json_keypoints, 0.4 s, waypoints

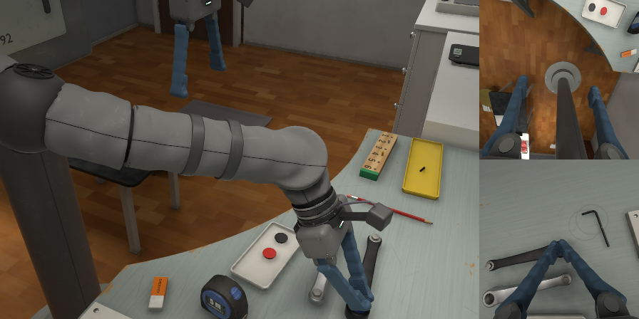R 785 -54 39, 51 -1 -86, -1 -100 0, 0. L 395 124 252, 0 0 -100, 0 -100 0, 124. Camera 815 -520 588, -38 73 -56, 89 47 1
{"right": {"points": [724.6, -53.0, 142.5, 785.4, -43.8, 38.9, 785.1, -63.8, 38.9]}, "left": {"points": [394.9, 124.0, 371.9, 395.2, 51.9, 252.0, 394.9, 195.9, 251.8]}}

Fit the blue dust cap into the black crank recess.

{"right": {"points": [678.2, -39.9, 176.4, 738.7, -15.6, 72.6, 738.1, -65.6, 72.7]}, "left": {"points": [397.0, 123.9, 371.2, 397.1, 51.8, 251.2, 396.8, 195.8, 251.1]}}
